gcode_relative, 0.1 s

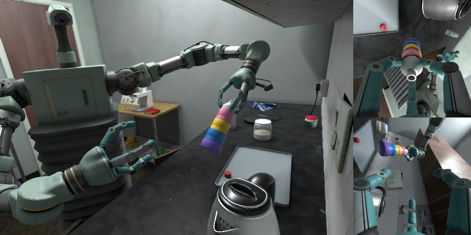R 455 225 261, -28 93 22, 28 -14 95, 100, tips 0 -59 146, 50 29 146, -49 29 147. L 331 553 278, 21 -62 -76, 92 -13 36, 41, tips 0 27 145, 25 -15 145, -25 -14 146. Base. Camera 916 201 469, -92 24 -31, 28 96 -8

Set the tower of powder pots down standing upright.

T1 G91 G1 X0.0 Y0.0 Z0.0 A0.0 B0.0 C0.0 S99.7
T2 G91 G1 X-12.0 Y22.6 Z-10.6 A6.7 B4.0 C5.7 S25.5
T2 M100 (index) 0.9 0.1 2.3
T2 M100 (middle) 1.7 -0.5 -2.1
